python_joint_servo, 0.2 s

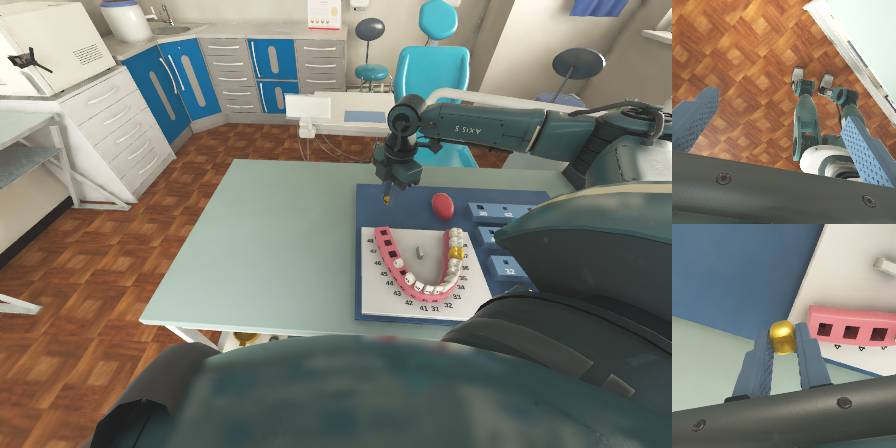R joints 75 72 -83 102 -97 84 -59, 432 -388 121, 1 -1 -100, -100 2 -1, 21. L joints 157 56 -122 97 -53 112 -142, 361 321 471, 0 0 -100, 0 -100 0, 110. Torso joints 473. Base. Head -30 48. Camera 97 -39 539, 58 -33 -74, -50 -87 0
right.servo_j([1.313, 1.259, -1.446, 1.779, -1.685, 1.460, -1.029])
right.gripper.move(0.021)
left.servo_j([2.734, 0.975, -2.132, 1.687, -0.920, 1.950, -2.482])
left.gripper.move(0.110)
torso.move(0.473)
base.move(0.000, 0.000, 0.000)
head.move(-0.525, 0.839)

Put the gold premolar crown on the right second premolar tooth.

right.servo_j([1.282, 1.349, -1.444, 1.991, -1.698, 1.452, -0.835])
right.gripper.move(0.010)
head.move(-0.522, 0.838)
